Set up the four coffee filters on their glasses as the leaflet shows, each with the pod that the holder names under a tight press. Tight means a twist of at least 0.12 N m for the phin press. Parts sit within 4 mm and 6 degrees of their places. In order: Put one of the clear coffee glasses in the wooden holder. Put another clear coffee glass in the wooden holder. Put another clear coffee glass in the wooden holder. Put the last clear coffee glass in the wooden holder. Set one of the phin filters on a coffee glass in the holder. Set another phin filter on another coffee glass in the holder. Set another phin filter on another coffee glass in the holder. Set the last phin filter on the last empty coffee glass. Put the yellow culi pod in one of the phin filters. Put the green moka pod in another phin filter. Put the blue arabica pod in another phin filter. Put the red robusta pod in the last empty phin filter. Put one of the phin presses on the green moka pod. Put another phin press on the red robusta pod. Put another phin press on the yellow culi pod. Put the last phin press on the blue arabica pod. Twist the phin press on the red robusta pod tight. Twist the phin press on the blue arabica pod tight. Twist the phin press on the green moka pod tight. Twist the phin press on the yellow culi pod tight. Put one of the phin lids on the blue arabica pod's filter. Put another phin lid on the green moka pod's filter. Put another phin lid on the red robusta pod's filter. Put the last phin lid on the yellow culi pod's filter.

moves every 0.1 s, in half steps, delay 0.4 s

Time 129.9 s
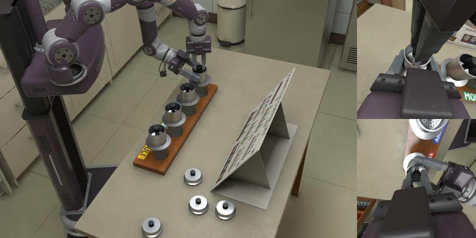C542 R505745598499600500402499521024e454648576 L508755597584543467464500407059e447662620

R497498501500524500500
hold
R498498499500492500500
R498498499500452500500
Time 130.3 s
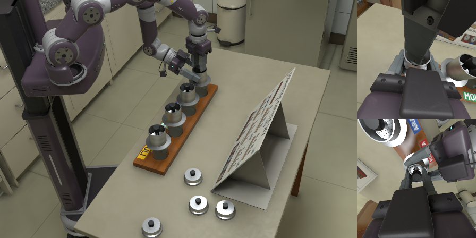C542 R505745598499600500437499578033e454648576 L508755597584543467464500407059e447661620

R498498499500410500500
R497498501500392500500
R497498501500388500500
R498500499500388500500
